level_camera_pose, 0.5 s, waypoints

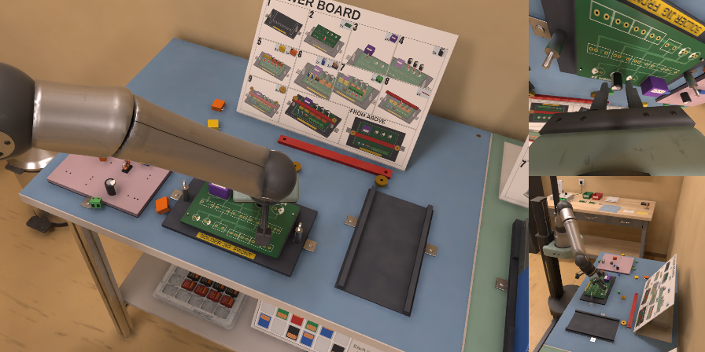R 36 715 562, -1 86 51, -100 1 -4, 31. Base. Camera 760, 4 76 65, 100 -6 0
R509679391499586551400501496031 B500500500

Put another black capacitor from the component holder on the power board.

R497672398499592538400497507031
